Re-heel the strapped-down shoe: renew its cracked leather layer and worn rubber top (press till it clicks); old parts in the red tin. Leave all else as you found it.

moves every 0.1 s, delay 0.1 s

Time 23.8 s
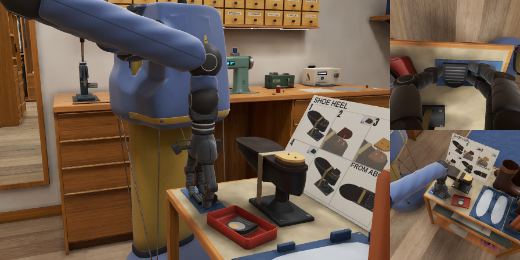C513 R505597479499600503468497595051t500463676i515537677m485537678e408468462

R508465499500512500500t500517496
R514456497500522500500e501481504
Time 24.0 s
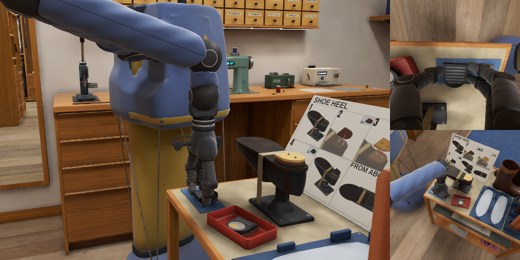C513 R505593479499600502472498596051t500463676i515537677m485537678e408467462

R521452494500532500500e508476504
R527452492500539501500
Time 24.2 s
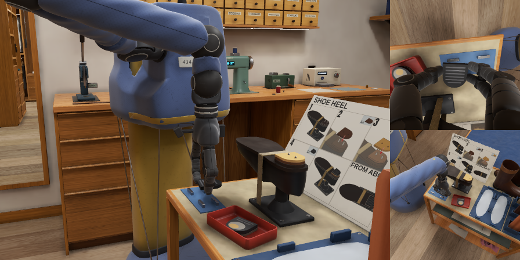C513 R508584478500600502487498599051t500463676i515537677m485536678e408462463

R531455491500543501500
R533461491500544500500e521484500
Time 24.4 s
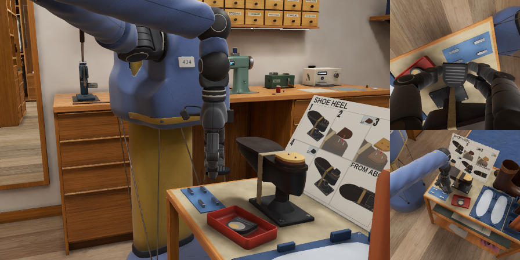C513 R514573476501600502517498599051t500463676i515537677m485536678e411457464

R537465490500544500500e529474502
R543467488500544500500e538462506
